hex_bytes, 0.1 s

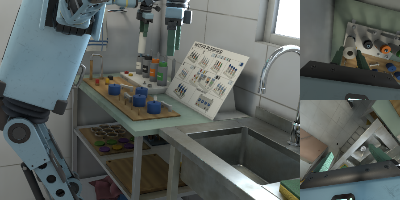R 81 190 1193, -1 100 0, 19 0 98, 110. L -20 282 2239, -5 99 13, 43 14 -89, 39. Base. Camera 543, 2 28 96, 100 -6 0

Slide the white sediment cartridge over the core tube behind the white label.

8008008008008008000008067D18157988107FBFEF800800800
